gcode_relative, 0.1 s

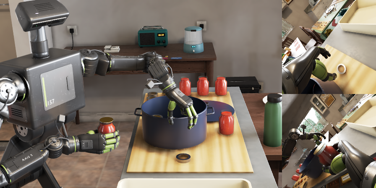R 282 64 964, -7 99 -9, 100 8 1, 50, tips 16 13 124, 21 78 125, 4 78 125, -12 80 121, -27 85 110. L 477 263 967, 0 -4 -100, -100 -9 1, 65, tips 15 -7 124, 24 -87 126, 6 -87 126, -10 -40 66, -21 -39 59. Base. Camera 1293 -1065 1634, -57 75 -33, 81 59 -5

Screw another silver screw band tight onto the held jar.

T1 G91 G1 X-4.2 Y-4.5 Z-1.7 A0.0 B0.0 C0.4 S35.1
T2 G91 G1 X1.5 Y0.8 Z-22.1 A0.4 B0.0 C5.1 S65.5
